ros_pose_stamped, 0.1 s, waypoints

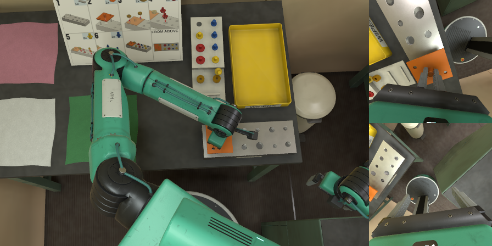R 398 -215 1094, 0 0 -100, 0 -100 0, 110. L 396 140 952, 0 0 -100, -100 -9 0, 15. Base. Camera 88 72 2221, 21 15 -97, 57 -82 0
right_pose: {position: {x: 0.3984, y: -0.2151, z: 1.0942}, orientation: {x: 1.000, y: 0.000, z: -0.001, w: 0.000}}
right_gripper: {position: 0.1100}
left_pose: {position: {x: 0.3964, y: 0.1402, z: 0.9523}, orientation: {x: 0.739, y: -0.673, z: -0.001, w: 0.000}}
left_gripper: {position: 0.0148}
base: {forward: 0.0000, left: 0.0000, turn_left: 0.000}

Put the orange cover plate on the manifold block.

right_pose: {position: {x: 0.3989, y: -0.2143, z: 1.0940}, orientation: {x: 1.000, y: 0.000, z: 0.000, w: 0.000}}
left_pose: {position: {x: 0.3960, y: 0.1398, z: 0.9464}, orientation: {x: 0.739, y: -0.673, z: -0.001, w: 0.004}}
left_gripper: {position: 0.0000}
base: {forward: -0.0003, left: -0.0005, turn_left: 0.000}
